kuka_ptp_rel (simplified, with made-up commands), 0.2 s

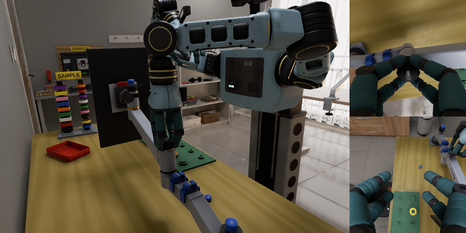R joints 107 34 -68 104 123 -76 76, 379 36 1158, -3 65 -76, 100 4 0, 48, tips 19 -32 131, 19 32 131, -19 32 131, -19 -32 131. L joints 117 31 -118 69 -64 87 -74, 574 226 981, 0 0 -100, -25 -97 0, 3, tips 20 9 128, 19 -10 129, -19 -10 129, -19 11 129. Torso joints 616. Base. Camera 794 665 1180, -47 -84 -27, -87 49 -4

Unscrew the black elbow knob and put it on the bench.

R: PTP_REL {A1 -0.01, A2 -0.04, A3 -0.02, A4 -0.05, A5 -0.02, A6 0.00, A7 -0.02}
R: GRIP(48.5)
L: PTP_REL {A1 1.27, A2 -1.14, A3 -2.73, A4 -0.76, A5 2.34, A6 -0.59, A7 21.70}
L: GRIP(0.0)
L: SET_thumb({thumb_x 0.7, thumb_y 3.3, thumb_z 2.2})
L: SET_index({index_x 0.0, index_y -3.1, index_z 5.0})
L: SET_middle({middle_x 0.0, middle_y -3.2, middle_z 5.1})
L: SET_ring({ring_x 0.0, ring_y 4.1, ring_z 5.1})
